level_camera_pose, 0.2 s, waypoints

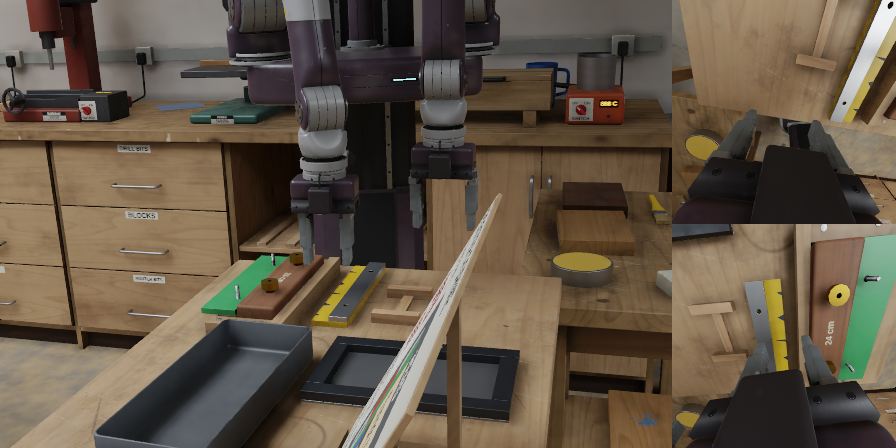R -31 399 1188, -1 100 0, -98 -1 19, 49. L 156 375 1268, 0 100 0, -96 0 29, 75. Base. Camera 478, -1 28 96, 100 5 0
R492600547499600500402499519049 L539594567500600500404500529075 B500500500

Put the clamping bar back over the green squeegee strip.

R501603551500600500404500527049 L548593568
